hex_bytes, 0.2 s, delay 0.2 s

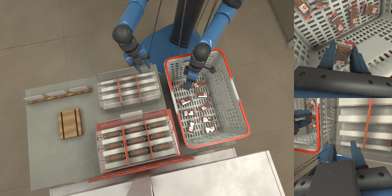R -15 896 396, 36 90 -23, -87 24 -42, 36. L 219 1033 357, -11 92 -38, -29 -40 -87, 35. Base. Camera 1210, 0 96 27, 100 0 0

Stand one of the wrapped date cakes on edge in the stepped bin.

93675D8578FE7D067D9F180588D76575385C897A36800800800
